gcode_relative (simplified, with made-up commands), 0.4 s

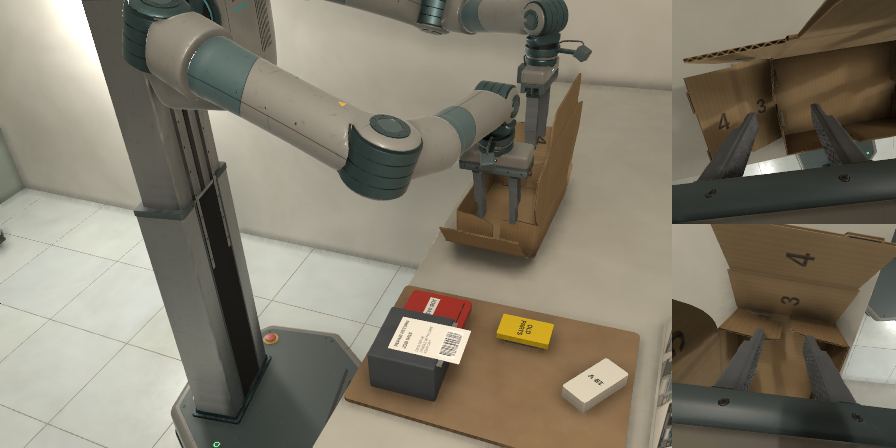R 601 -23 84, 4 15 -99, -98 21 -1, 52. L 659 209 137, -1 -9 -100, -21 -97 9, 70. Base. Camera 678 -1174 843, -29 78 -55, 96 28 -10

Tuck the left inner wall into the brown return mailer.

T1 G91 G1 X-0.1 Y0.7 Z0.1 A0.0 B0.0 C0.0 S53.8
T2 G91 G1 X21.6 Y117.3 Z1.4 A3.8 B-0.8 C-0.1 S69.8
